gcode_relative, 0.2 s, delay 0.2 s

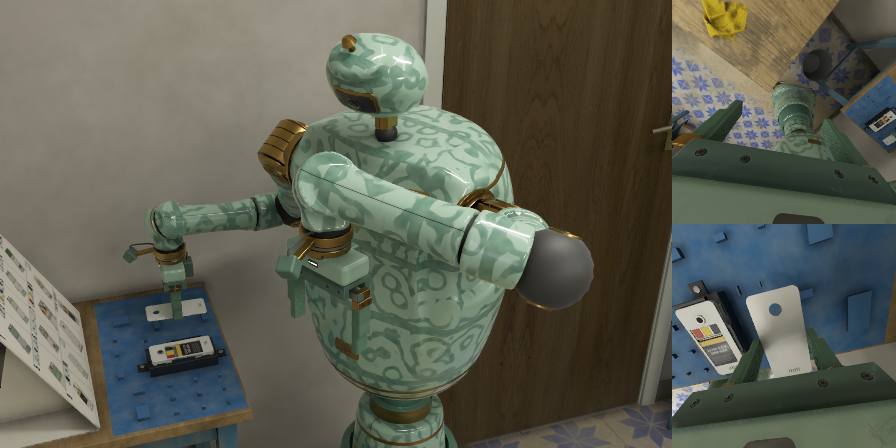R 184 -506 70, 0 -1 -100, -47 -89 1, 60. L 368 184 436, 0 0 -100, 0 -100 0, 110. Base. Camera 1017 880 1074, -62 -64 -45, -72 69 -1

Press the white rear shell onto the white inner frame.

T1 G91 G1 X18.3 Y31.3 Z-3.8 A-0.1 B-0.1 C0.3 S57.1
